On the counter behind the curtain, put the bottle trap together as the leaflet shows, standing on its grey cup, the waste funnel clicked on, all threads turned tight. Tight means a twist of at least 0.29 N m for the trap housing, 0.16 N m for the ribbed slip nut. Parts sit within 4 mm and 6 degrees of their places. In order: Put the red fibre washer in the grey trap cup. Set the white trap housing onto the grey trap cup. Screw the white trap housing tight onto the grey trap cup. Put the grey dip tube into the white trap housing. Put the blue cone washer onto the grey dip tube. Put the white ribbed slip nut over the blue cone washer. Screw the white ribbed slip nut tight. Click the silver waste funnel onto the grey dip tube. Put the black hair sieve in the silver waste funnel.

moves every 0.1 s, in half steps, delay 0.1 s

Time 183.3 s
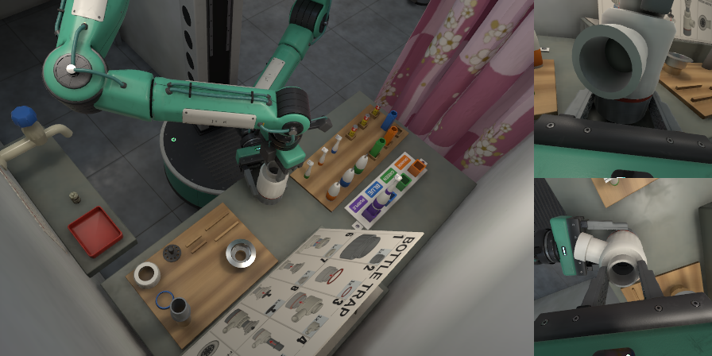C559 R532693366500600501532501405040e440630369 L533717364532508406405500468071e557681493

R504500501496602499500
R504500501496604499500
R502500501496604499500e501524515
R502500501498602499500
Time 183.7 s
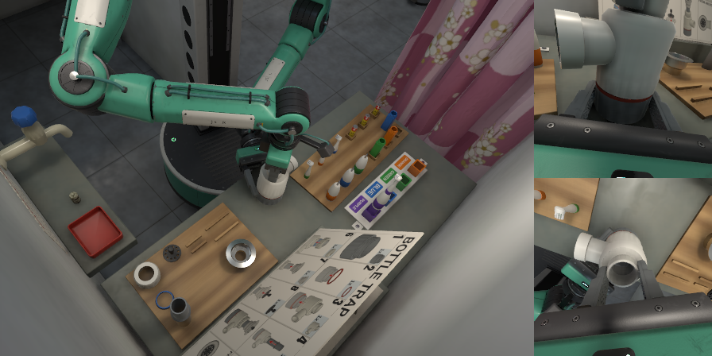C559 R532693366500600501458500409040e440636372 L533717364532509406405500468071e557680492

R502500501498602499500
R502500501496604499500
R501500503496602499500
R501500503498602499500e506528517
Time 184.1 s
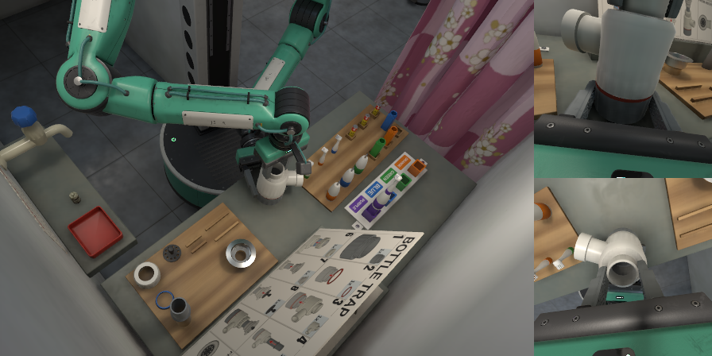C559 R532693366500600500407500464040e440642376 L533717364532509406405500468071e557680492

R502500501498600499500
R502500501498584499500
R501500503498566499500 L501498503500500500500
R501500503500558500500
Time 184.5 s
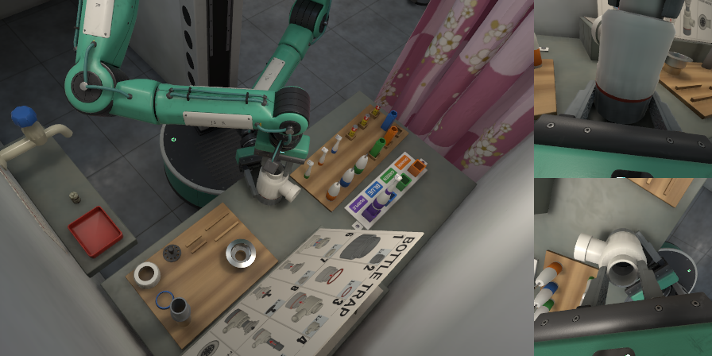C559 R532693366500600500404500529040e441648380 L533717364532509406405500468071e557681492

R501500503500556500500
R501498503500500500500 L501498503500500500500
hold
hold
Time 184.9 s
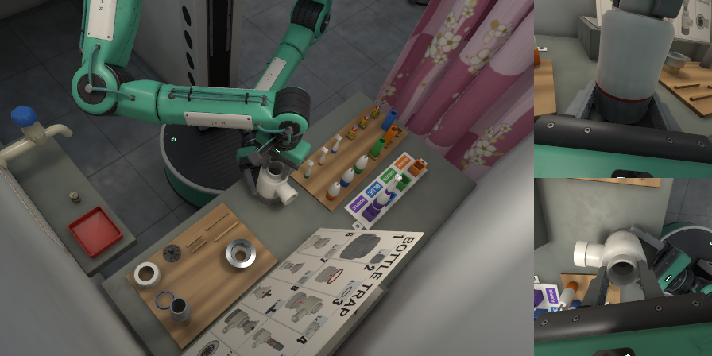C559 R532693366500600500411500545041e441649381 L533717364531509406405500468071e557681493

R500498504500496500504
hold
hold
R501498503500508500500
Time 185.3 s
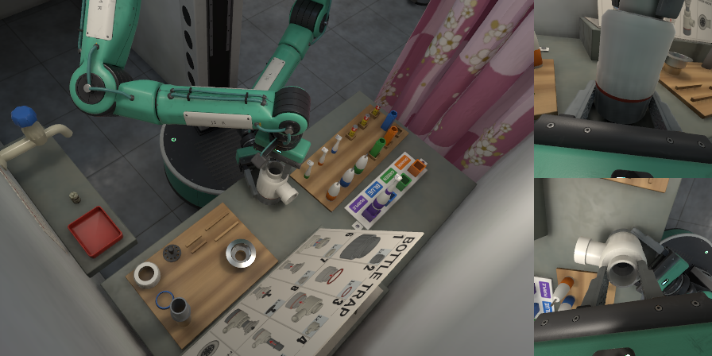C559 R532693366500600500410500544041e441649381 L533717364532509406405500468071e558681493

R499498502500522500500
R501498503500526500500
hold
hold
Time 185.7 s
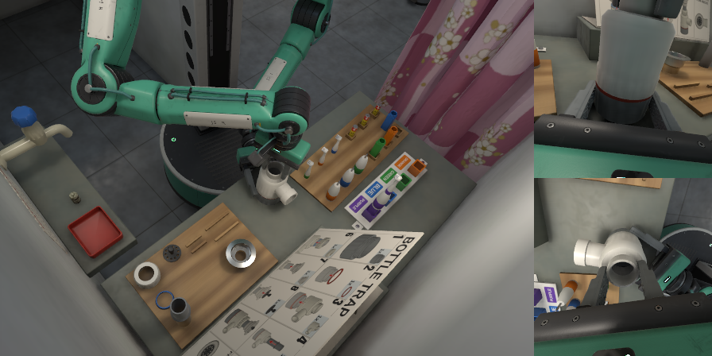C559 R532693366500600500415500553041e442650382 L533717364529509405404500470071e559681493

R499498502500504500511
hold
hold
R499482497
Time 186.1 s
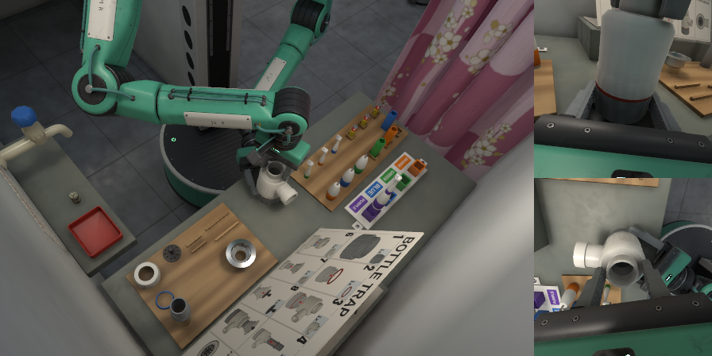C559 R532693366500600500416500555052e442651382 L533717364531509405405500469071e558681493

R495458490
R479454465
R458470433500500500503e470466478
R446484410
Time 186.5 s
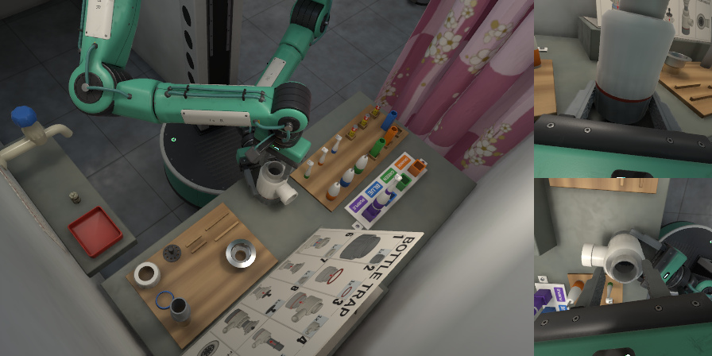C559 R529686360500600500416500555052e438646379 L533717364531509405405500469071e558681493

R444486405
R445488407
R447486408499500502503
R445488405
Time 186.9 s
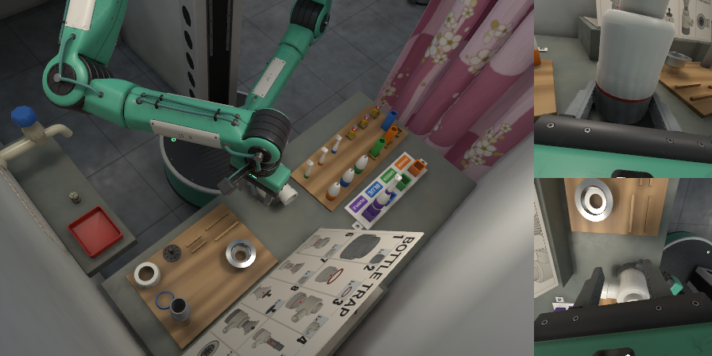C559 R516684339500600500417500555055e432639376 L533717364531509405405500469071e558681493

R447488406
R445486407
R445486407e498468482
R445486405e505468481
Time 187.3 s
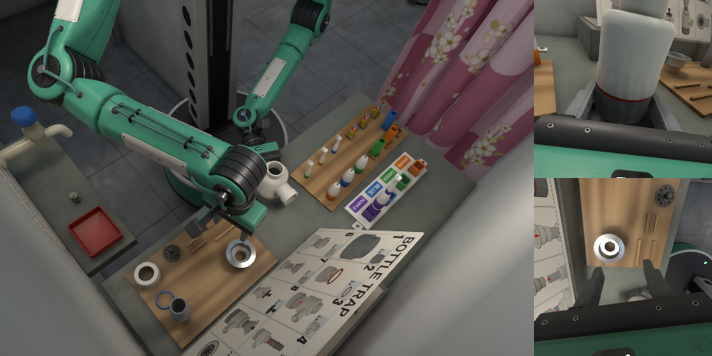C559 R504682319500600500417500555055e430633373 L533717364531509405405500469071e558681493

R445488407500502500500e514470480
R446488410e521470478
R447486408
R454486421
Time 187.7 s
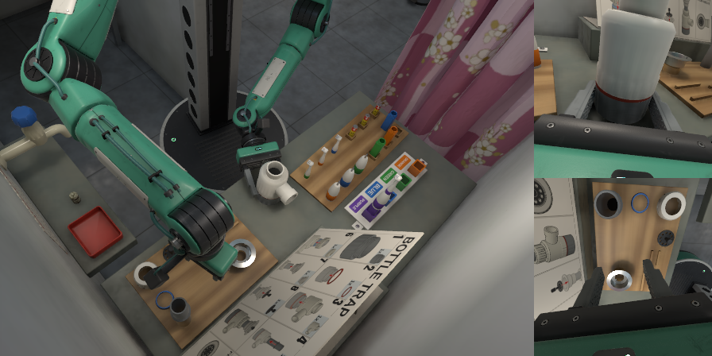C559 R492680298500600501417500556055e433626368 L533717364531509405405500469071e558681493

R466490443
R480494467
R492494488
R500496500
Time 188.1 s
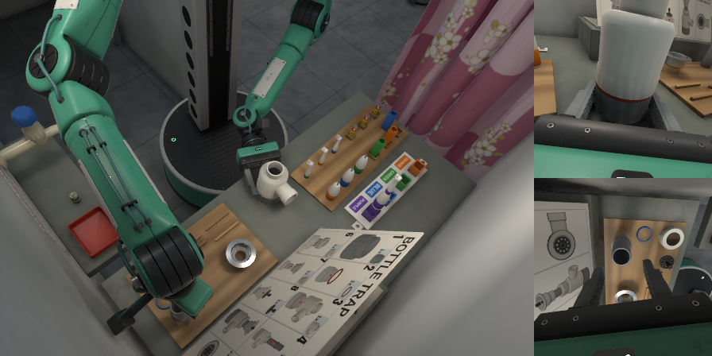C559 R486678286500600501417500556055e437623366 L533717364531509405405500469071e558681493

hold
hold
hold
R497516501
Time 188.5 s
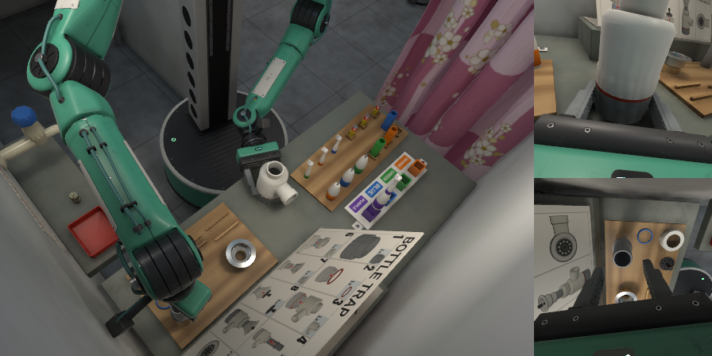C559 R486678286500600500417500556055e437623366 L533717364531509405405500469071e558681493

R496536499
R498550499
R502554501
R501548503
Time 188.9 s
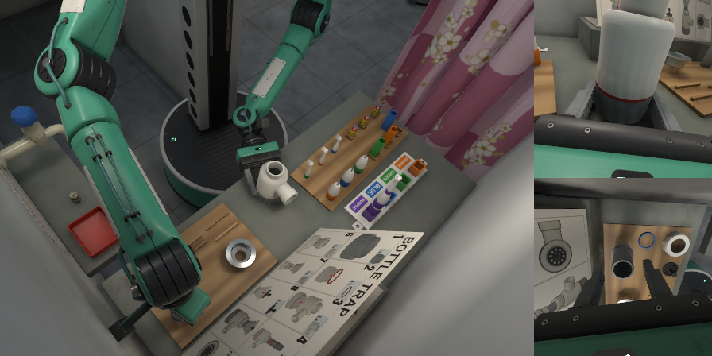C559 R485689285500600500417500556055e440626367 L533717364531509405405500469071e558681493

R501534503
R500516504
hold
hold
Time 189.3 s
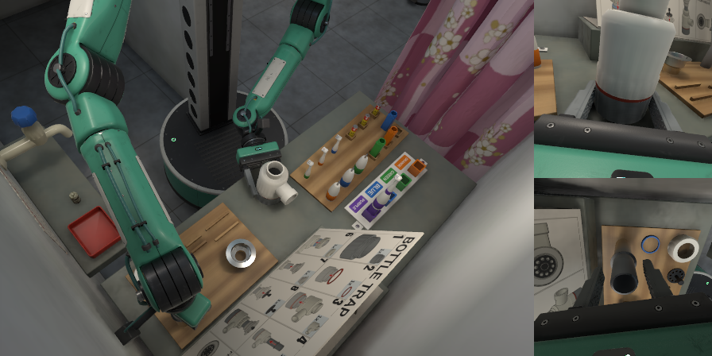C559 R485694285500600500417500556055e442628367 L533717364531509405405500469071e558681493

hold
R501496503500500500472
hold
hold
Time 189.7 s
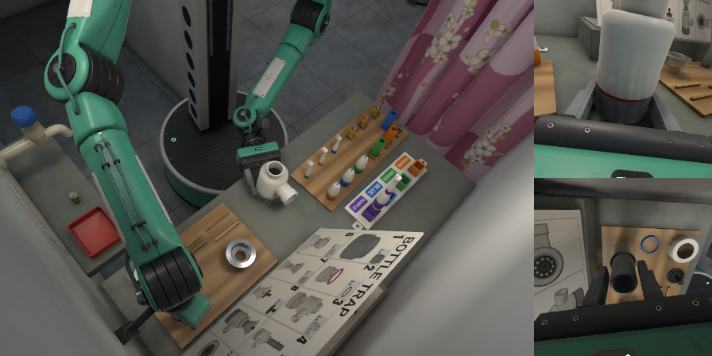C559 R485693285500600500417500556030e442628367 L533717364531509405405500469071e558681493

R499498504
R499494504
R499472504
R502448507
R514432525
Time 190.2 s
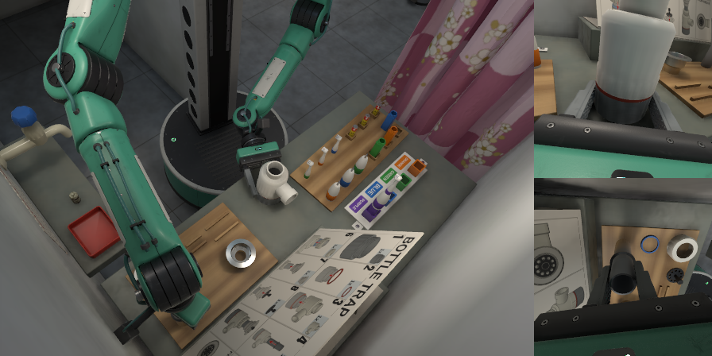C559 R485690285500600500417500556031e440627367 L533717364531509405405500469071e558681493

R526428546e468488501
R536440569
R544456582
R550464589
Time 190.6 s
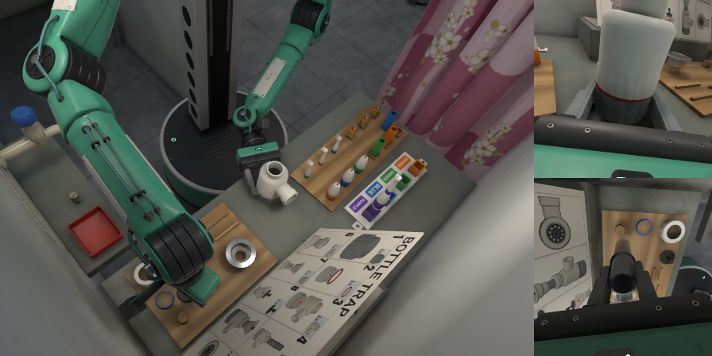C559 R491677296500600500417500556030e432627369 L533717364531509405405500469071e558681493

R550464589
R550464589500500500500
R550466589
R552464590e506506502
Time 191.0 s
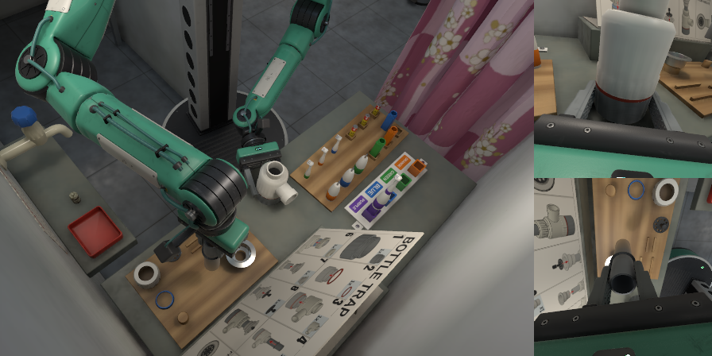C559 R502670314500600499417500556030e429629371 L533717364531509405405500469071e558681493

R552466590e509502499
R551468592e505486491
R551472592e506472485
R552476590e511466481
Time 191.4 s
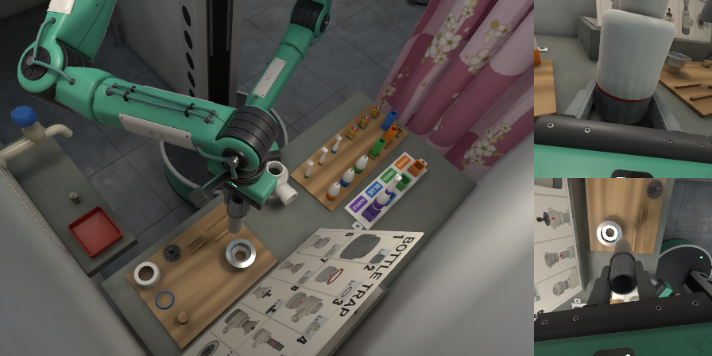C559 R512663333499600500417500556030e430627369 L533717364531509405405500469071e558681493

R551484592e521478484
R551490592e529494490
R550494589e532490488
R541496573e529490490
